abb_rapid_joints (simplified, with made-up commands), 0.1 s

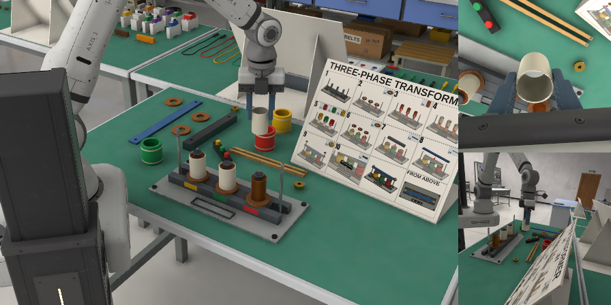R joints 73 24 107 1 48 -60, 212 -479 983, 1 0 -100, -22 -97 0, 41. Torso joints 505. Base. Camera -971 -178 1620, 84 -16 -52, -18 -98 0
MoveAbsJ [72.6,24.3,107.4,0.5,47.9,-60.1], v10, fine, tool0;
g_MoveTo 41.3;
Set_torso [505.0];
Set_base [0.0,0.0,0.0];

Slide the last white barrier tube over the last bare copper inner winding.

MoveAbsJ [79.8,19.8,112.8,-0.1,47.2,-69.4], v400, fine, tool0;
g_MoveTo 31.4;
Set_base [-0.1,0.0,0.0];
